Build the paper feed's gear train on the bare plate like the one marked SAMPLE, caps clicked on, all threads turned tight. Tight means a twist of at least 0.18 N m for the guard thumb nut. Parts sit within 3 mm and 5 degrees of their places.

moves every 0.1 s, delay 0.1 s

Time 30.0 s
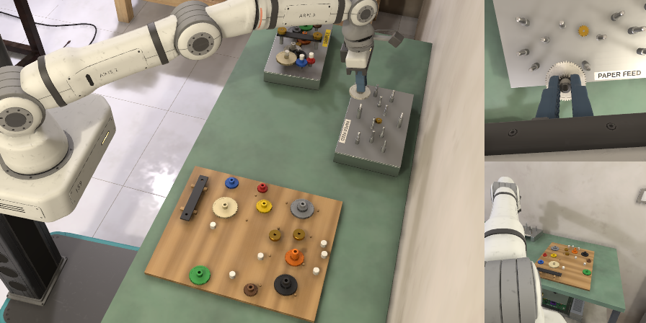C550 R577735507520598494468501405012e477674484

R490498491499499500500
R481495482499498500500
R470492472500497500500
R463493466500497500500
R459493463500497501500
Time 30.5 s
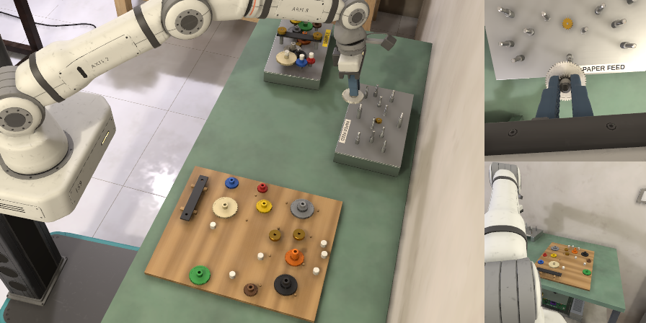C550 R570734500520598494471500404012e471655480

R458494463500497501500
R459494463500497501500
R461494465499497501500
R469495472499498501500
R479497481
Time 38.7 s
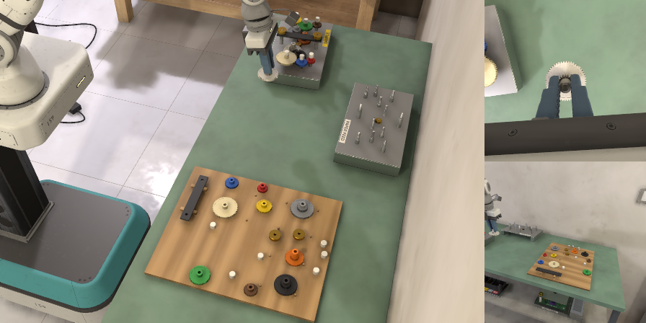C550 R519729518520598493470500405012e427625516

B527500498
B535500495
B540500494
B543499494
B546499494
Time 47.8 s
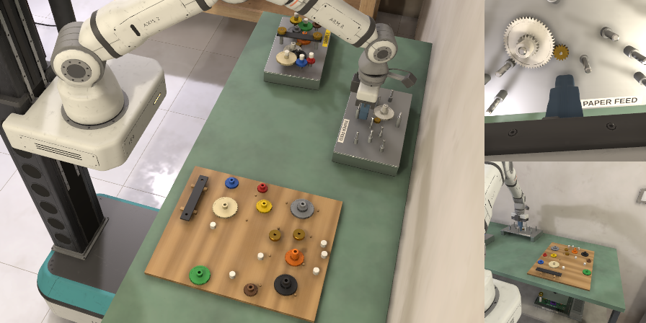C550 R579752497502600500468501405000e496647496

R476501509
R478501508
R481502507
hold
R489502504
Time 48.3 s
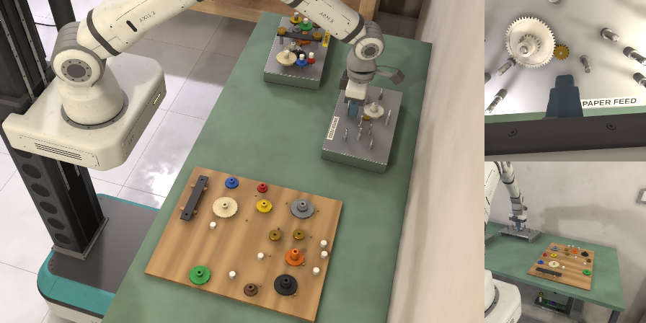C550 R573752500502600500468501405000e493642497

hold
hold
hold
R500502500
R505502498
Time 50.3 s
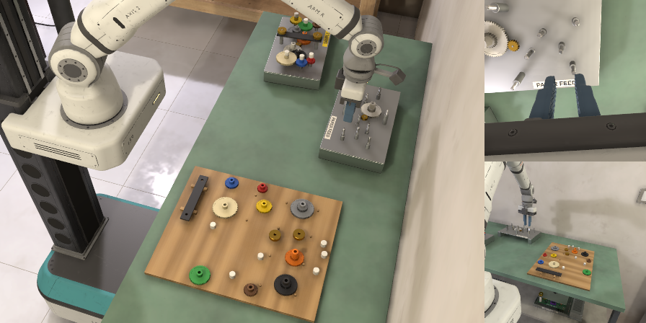C550 R564736479500600501468501405022e484630487

R479506448
R479507449
R478508450
R478508449
R478509449
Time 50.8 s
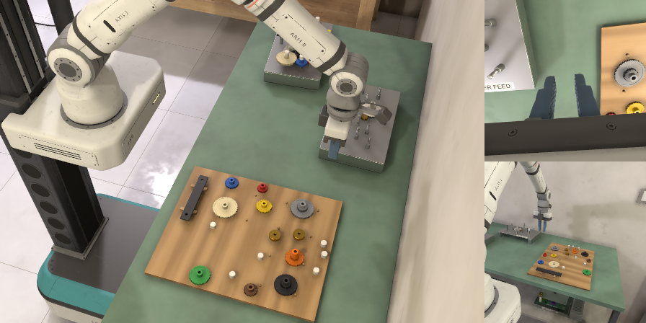C550 R553739453500600501468501405022e479628474

R478510449
R478510449
R478509449
R479509449
R479509450
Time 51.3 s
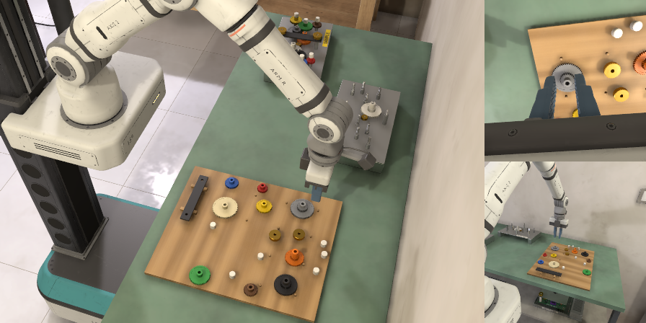C550 R541744426500600501468501405022e475629460

R479509450
R480508453
R483507462
R488505474
R494502487
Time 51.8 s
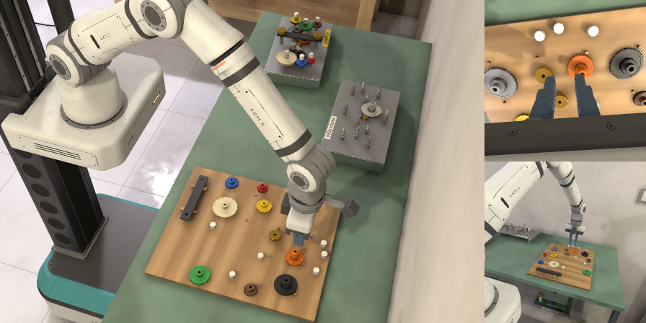C550 R531748402500600501468501405022e472634447

hold
hold
hold
hold
R499508500
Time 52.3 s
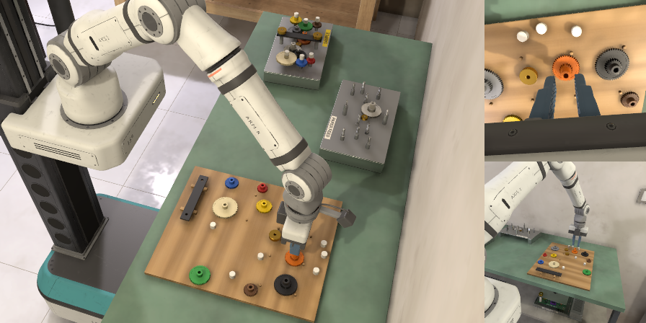C550 R529749399500600500468500405022e471635445

R499517500
R499520499
R500516499
R500510500
R500505500
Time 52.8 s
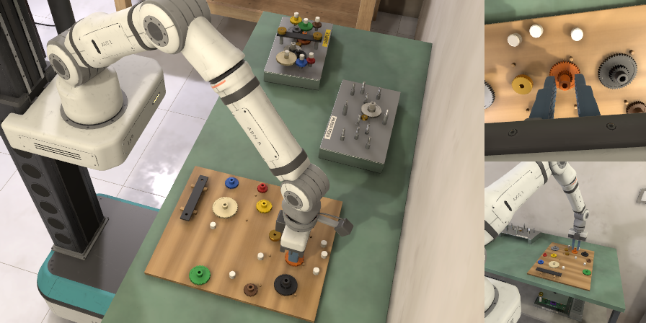C550 R529757399500600501468500405022e473638443

hold
hold
R499500500500500500478
hold
hold
R500499501
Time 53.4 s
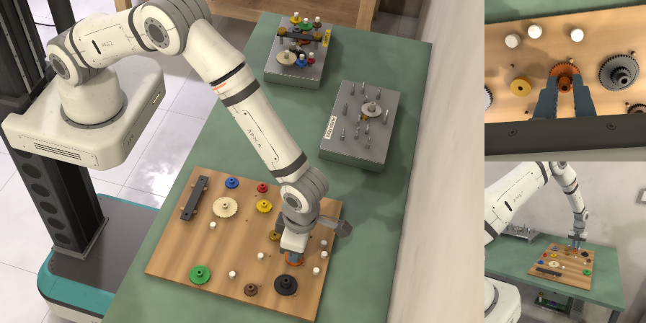C550 R529757399500600500468500405013e473639443

hold
hold
hold
R500489500
R501477502
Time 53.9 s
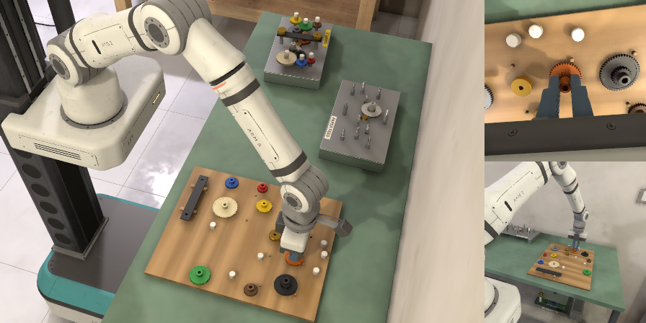C550 R529757399500600501468500405012e473639443

R506467512
R511466524
R518474537
R522484545
R524491549
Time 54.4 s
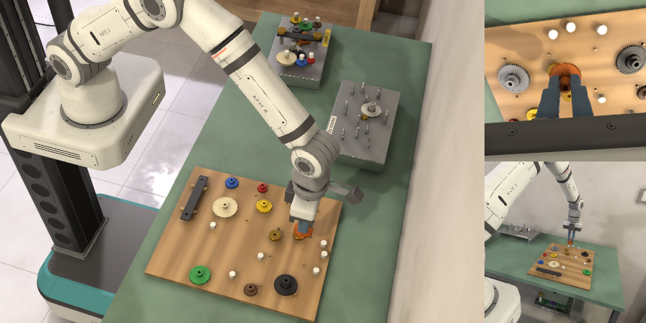C550 R533743408500600500468500405012e471631451

R524491550
R524491550
R524491549
R524491549
R524491549
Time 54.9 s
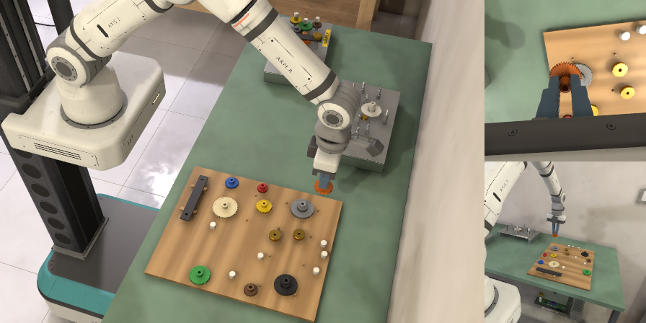C550 R547738436500600500468500405012e476628464

R524491549
R524491549
R523492549
R523493550
R524495550
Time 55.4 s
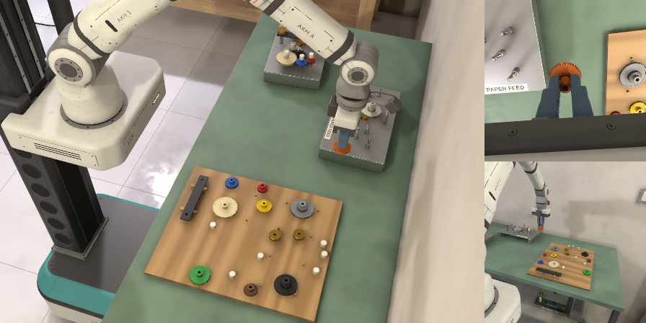C550 R560734461500600500468500405012e481629477

R524497550
R524500549
R523502548
R520504541
R515505532
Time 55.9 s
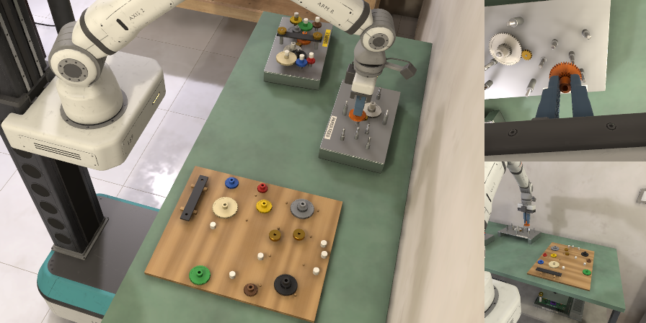C550 R572734486500600500468500405012e488634489

R508504517
R503504506
hold
hold
hold
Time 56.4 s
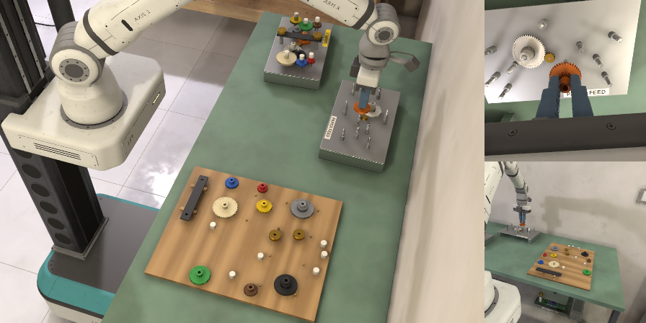C550 R576736492500600500468500405012e491638493

R499508500
R499515500500499500500
R499516500
R499510500
R499507499
R500506500
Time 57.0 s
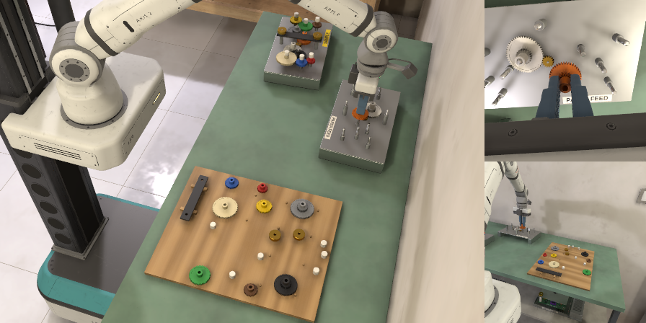C550 R575741492500600500469500405012e492640493

R500504500
hold
hold
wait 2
R500506500
R500512500
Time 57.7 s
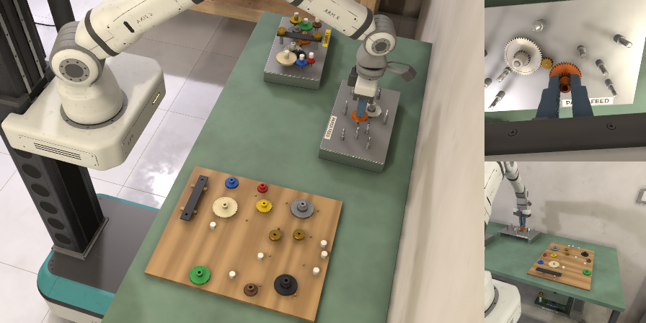C550 R575743492500600500469500405012e493641493

R500514500
R500512500
R500509500
R500507500
hold
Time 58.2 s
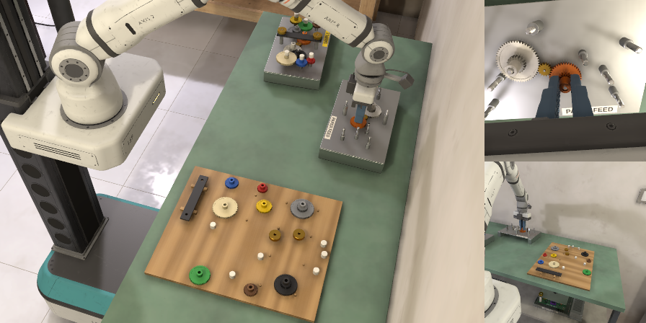C550 R575749492500600500469500405012e495644493

hold
R500501500500500500510
hold
hold
hold
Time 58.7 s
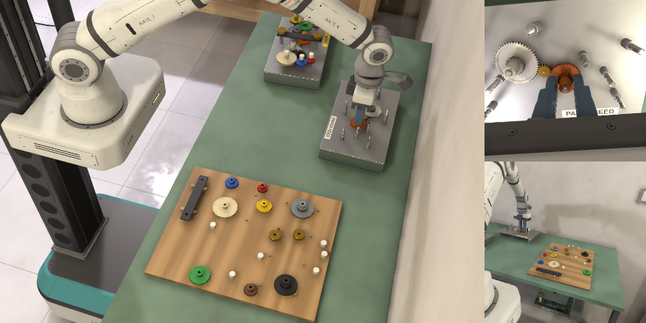C550 R575750492500600500469500405022e495644493

hold
hold
R499488500
R499476499
R496464493
R492463484
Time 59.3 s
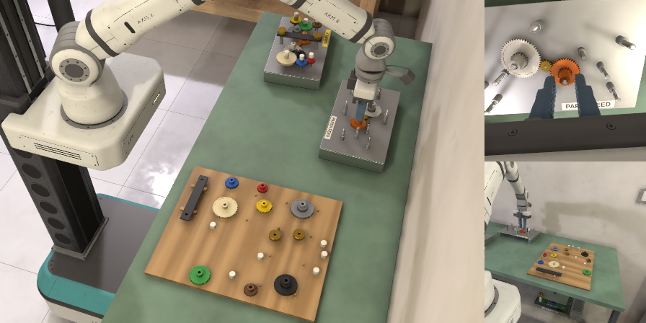C550 R575743492500600500469500405022e493642493

R486475469
R480492456
R477503450
R477505450
R477505451
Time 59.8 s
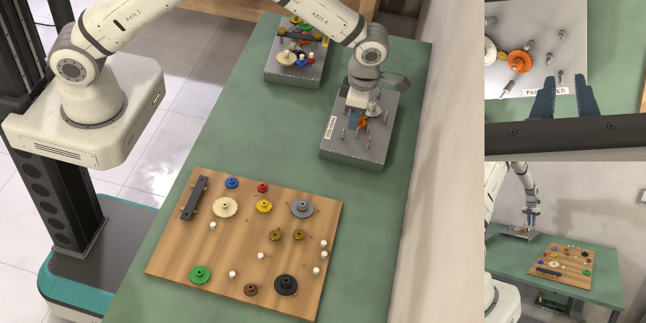C550 R566736473500600501469501405022e486633485

R477506450
R477507450
R477507451
R477508451
R478508450
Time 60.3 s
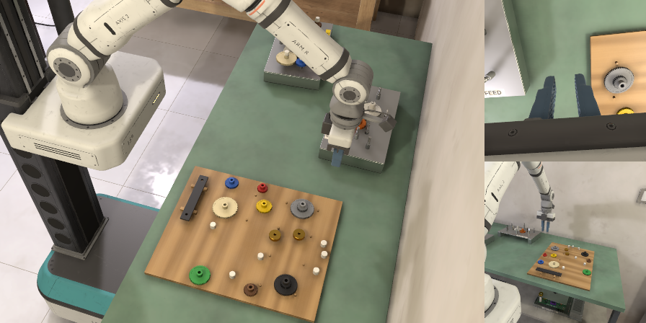C550 R554739448500600501469501405022e481630472

R477509450
R477508451
R477508451
R477508451
R477508451
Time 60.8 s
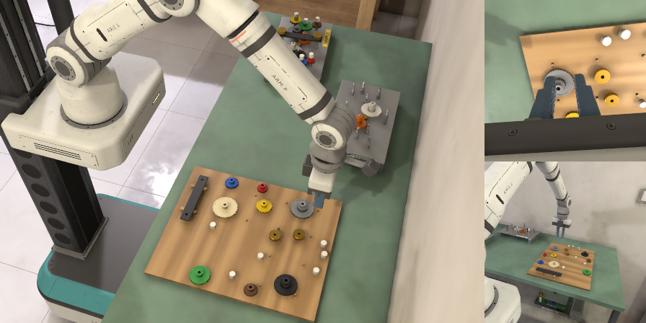C550 R542744422500600501469501405022e476631459

R477508451
R477509451
R477509451499500500500
R478508451
R479507454
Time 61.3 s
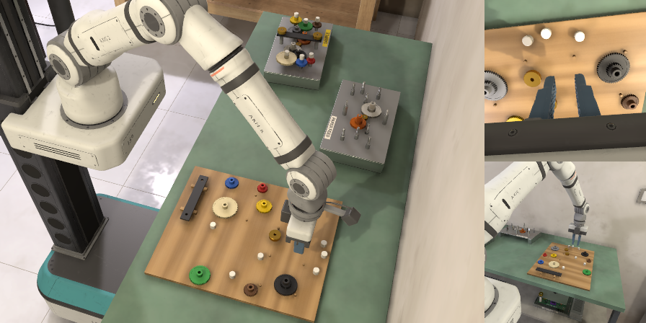C550 R530748397500600500469500405022e472635446

R483506463
R488504475
R494502488
hold
R500500500
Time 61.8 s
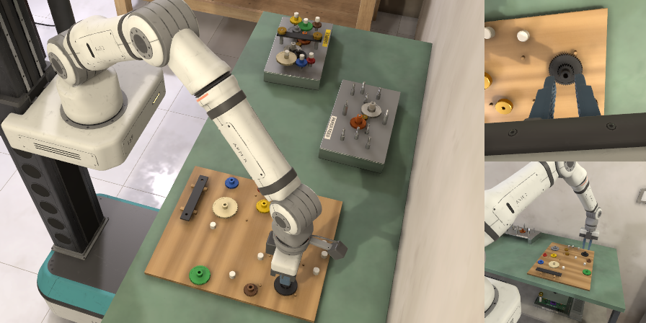C550 R524751383500600500469500405022e469640436

hold
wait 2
R499506500
R499513500
R499516500
R500514500
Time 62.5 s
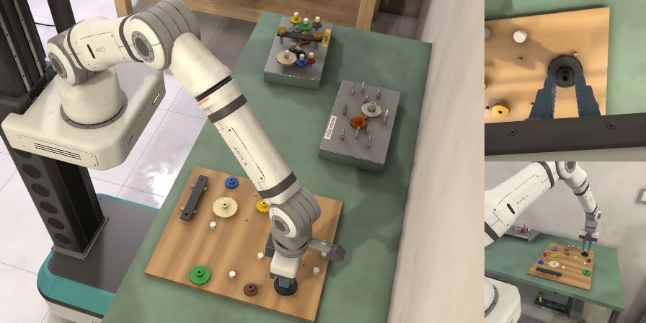C550 R523754383500600500469500405022e469641436

R500509500
R500505500
hold
hold
R499499500500500500478
hold
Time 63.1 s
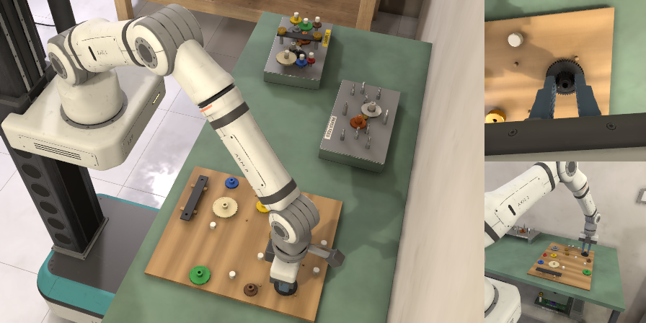C550 R523758383500600500469500405022e470643435

R500500500
hold
hold
hold
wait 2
R500488500
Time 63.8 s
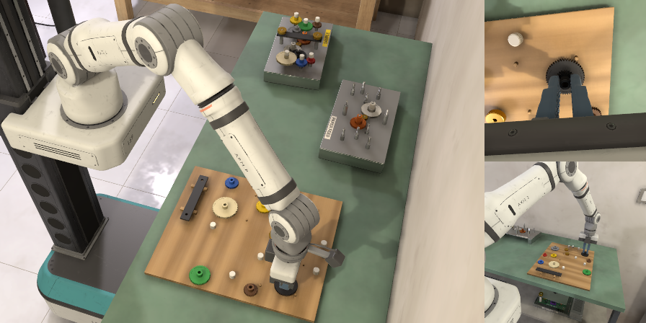C550 R523758383500600500469500405012e470643435

R501476502
R506467513
R511467527
R518476540
R521486548
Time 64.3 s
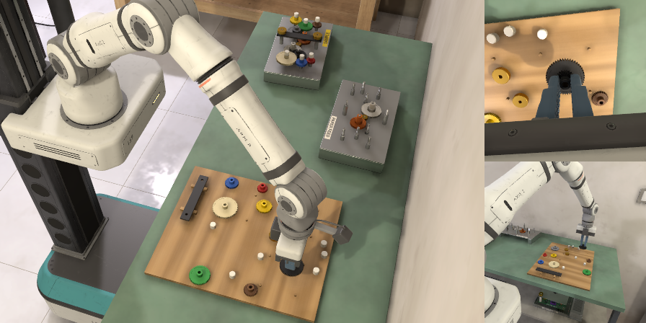C550 R527745390500600500469500405012e469636440

R523492551
R524492551
R523493552
R523493552
R523492551
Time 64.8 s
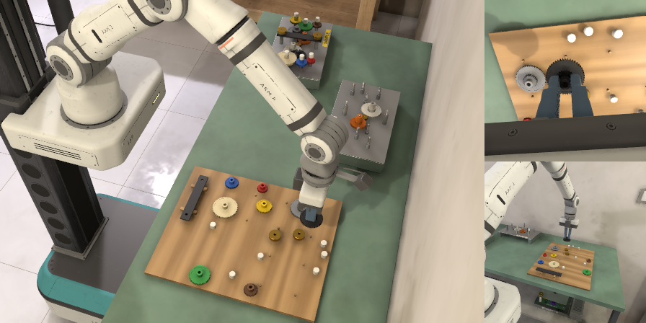C550 R539740416500600500469500405012e473630454

R523492551
R523492551
R523492551
R523492551
R523493551
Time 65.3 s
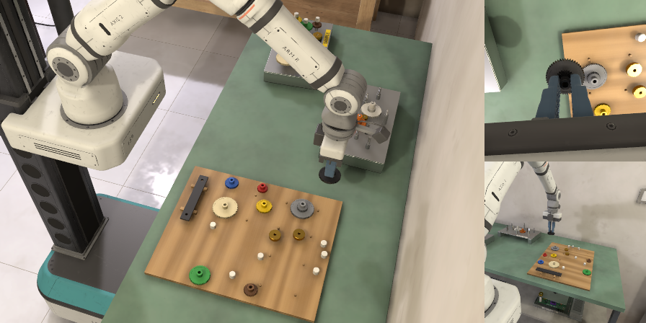C550 R551736442500600500469499405012e477628468

R523493551
R523494551
R523495552
R523497552
R523498552
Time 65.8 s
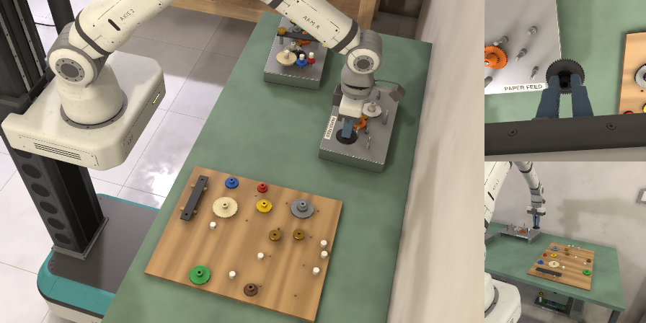C550 R562734466500600500469500405012e482629481

R523499551
R523500551
R523501551
R523502551
R522502550
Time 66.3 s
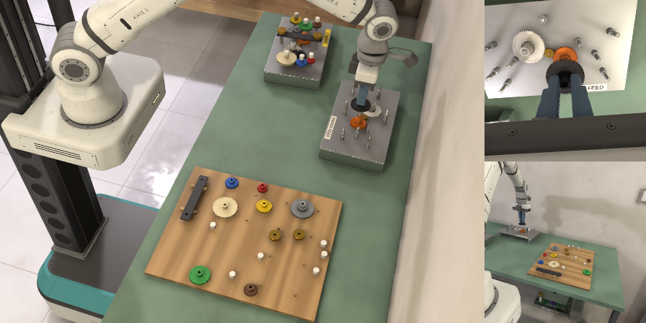C550 R576733495500600499469499405012e490637494

R519504543
R514505533
R508505518
R503503506
R500501500
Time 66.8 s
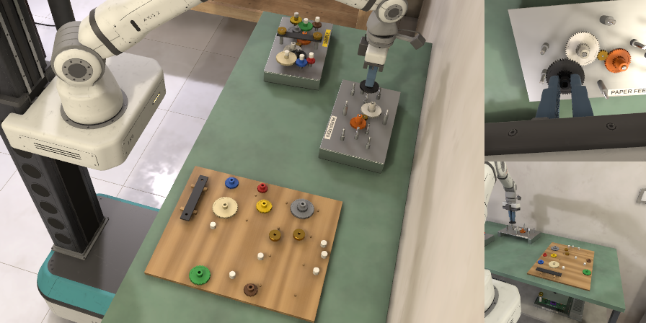C550 R583736512500600500469500405012e496647503

hold
hold
hold
R500508499
R500515499
R500515500
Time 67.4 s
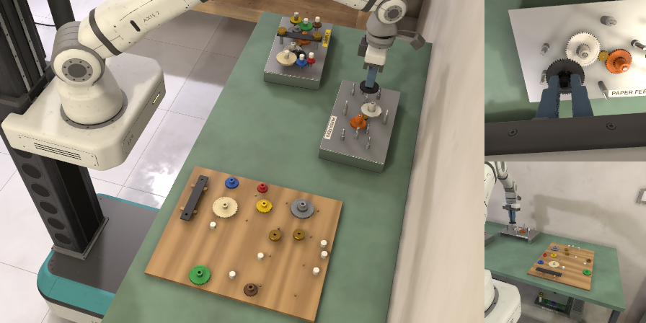C550 R583737512500600500469500405012e496647503

R500509500
R500506500
R500506500
hold
R500501500
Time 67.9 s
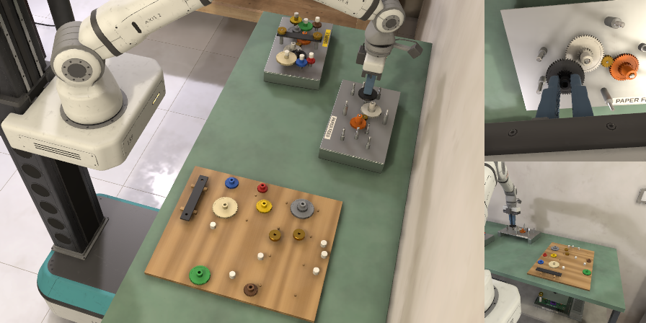C550 R583743512500600500469500405012e497649503

hold
hold
R500508500
R500514500
R500515500
R500508500
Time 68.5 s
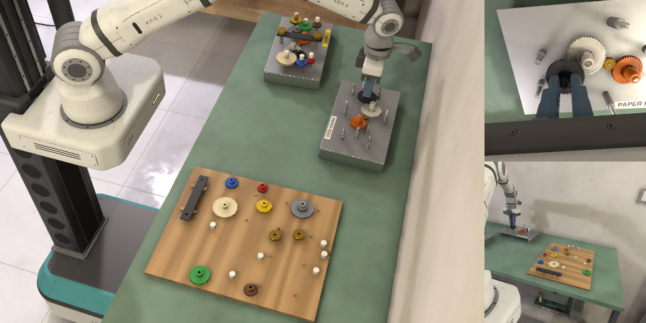C550 R583746512500600500469500405012e498651503

hold
R500502500
hold
hold
R500502500500500500510
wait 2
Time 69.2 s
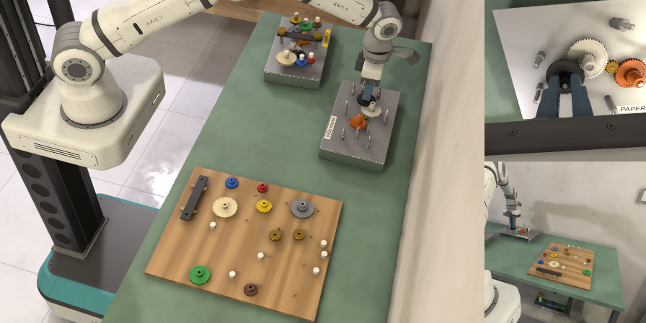C550 R583748512500600500469500405016e498652503

hold
hold
hold
hold
R500487500
R499474498
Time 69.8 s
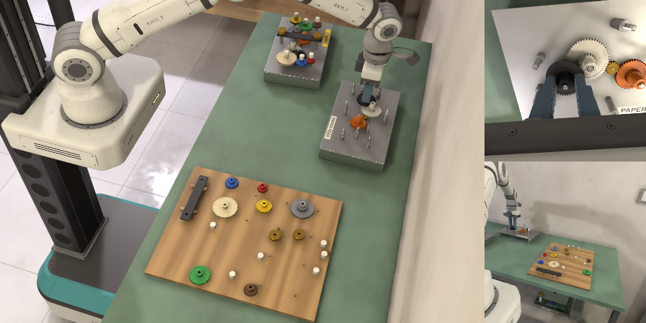C550 R583748512500600500469500405022e499652503

R493466488
R486469476
R479480463
R473493455
R471502450
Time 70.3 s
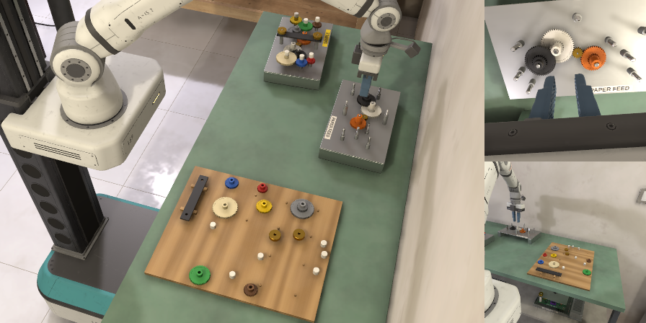C550 R577735501501600500469500405022e492641499

R471502449
R471502449
R471502450
R471504450
R471506450
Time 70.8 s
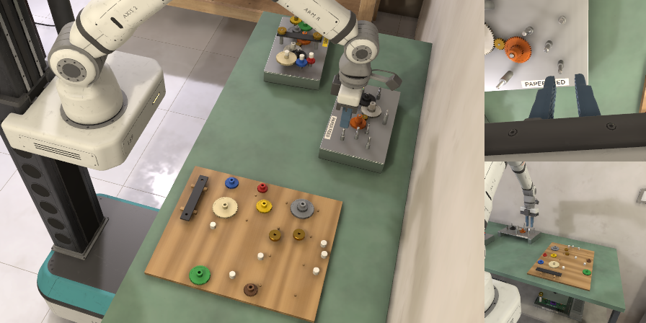C550 R561736475501600500469500405022e483630486

R471511451
R472515451
R473518452
R473518452
R473518453
